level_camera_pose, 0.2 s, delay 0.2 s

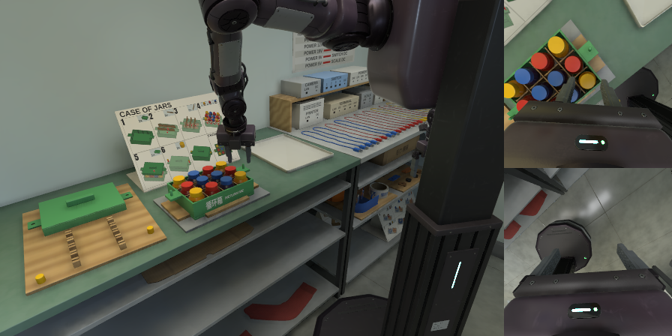R 636 544 1051, 0 100 0, 99 0 15, 110. L -55 408 922, 3 94 34, 99 1 -10, 49. Base. Camera 1349, -2 43 90, 100 4 0
R659636513500600500599500515110 L486602481503594534599501490049 B500500500

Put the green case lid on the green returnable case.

L486596480503594534599501490049
